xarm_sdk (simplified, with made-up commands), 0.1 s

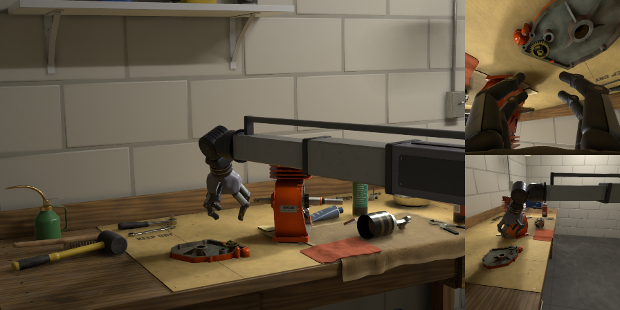R 837 -605 121, 6 -51 -86, 99 11 0, 54, tips 19 -35 147, 18 35 147, -18 35 147, -18 -35 147. Camera 245 1074 531, 32 -94 -14, -95 -32 -2
arm.set_servo_cartesian([836.6, -605.4, 121.4, 179.9, 31.1, 96.0])
arm.set_gripper_position(363)
arm.move_thumb(18.6, -34.9, 146.7)
arm.move_index(18.4, 34.9, 146.7)
arm.move_middle(-18.4, 35.0, 146.9)
arm.move_ring(-18.4, -34.7, 146.8)

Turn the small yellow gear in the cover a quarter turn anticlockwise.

arm.set_servo_cartesian([836.7, -605.7, 91.0, 179.9, 30.3, 96.0])
arm.set_gripper_position(365)
arm.move_thumb(18.6, -35.1, 146.7)
arm.move_index(18.4, 35.2, 146.7)
arm.move_middle(-18.4, 35.3, 146.9)
arm.move_ring(-18.4, -34.9, 146.8)
